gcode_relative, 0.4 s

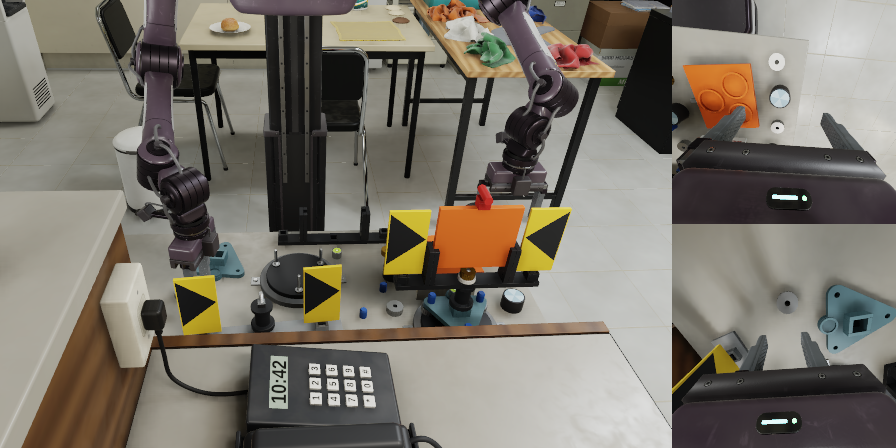R 389 -193 56, 0 0 -100, -97 24 0, 48. L 266 453 113, 0 0 -100, 0 100 0, 110. Base. Camera 1193 -2 764, -81 7 -58, 7 100 3

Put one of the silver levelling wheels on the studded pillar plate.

T1 G91 G1 X-14.2 Y-29.2 Z9.3 A0.4 B-0.2 C12.5 S48.0
